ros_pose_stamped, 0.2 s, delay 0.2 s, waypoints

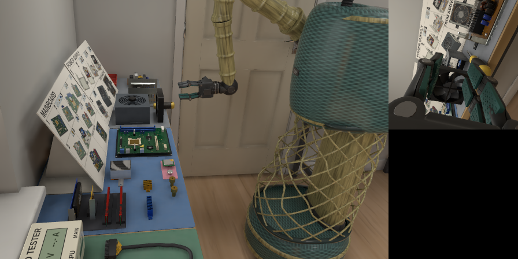R 679 -139 92, 99 8 -11, -11 -1 -99, 46. Base. Camera 808 1332 638, -12 -88 -45, -99 10 7
pose: {position: {x: 0.6792, y: -0.1393, z: 0.0918}, orientation: {x: -0.548, y: 0.504, z: -0.455, w: 0.489}}
gripper: {position: 0.0456}
base: {forward: 0.0000, left: 0.0000, turn_left: 0.000}

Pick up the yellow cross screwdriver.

pose: {position: {x: 0.6773, y: -0.1399, z: 0.0427}, orientation: {x: -0.540, y: 0.498, z: -0.462, w: 0.497}}
gripper: {position: 0.0463}
base: {forward: 0.0001, left: 0.0000, turn_left: 0.001}
